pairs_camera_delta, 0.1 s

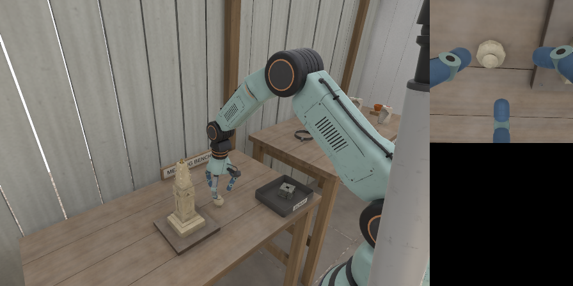R 14 178 987, -2 89 46, -98 8 -20, 66, tips 0 -40 146, 36 21 146, -36 21 146. Base. Camera 720, 0 -89 -46

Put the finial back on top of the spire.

position x=+2 y=+12 z=+24 rotation rx=-0.1 ry=-3.3 rz=-3.5 grip=-1 thumb thumb_x=+0 thumb_y=+0 thumb_z=+0 index index_x=+0 index_y=+0 index_z=+0 middle middle_x=+0 middle_y=+0 middle_z=+0 | base forward=+0 left=+0 turn_left=+0.0
